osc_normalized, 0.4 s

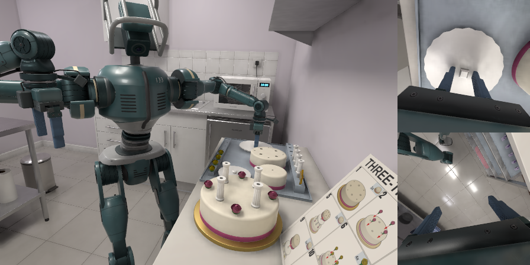R 302 -307 252, 0 0 -100, 96 29 0, 110. L 173 595 32, 0 -1 -100, 64 -77 0, 40. Base. Camera 927 -282 438, -79 53 -30, 54 84 4

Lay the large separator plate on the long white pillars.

[0.000, 0.000, 0.000, 0.000, 0.000, 0.000, -1.00, -0.002, 0.001, 0.003, 0.000, 0.000, 0.000, 0.79, 0.000, 0.000, 0.000]
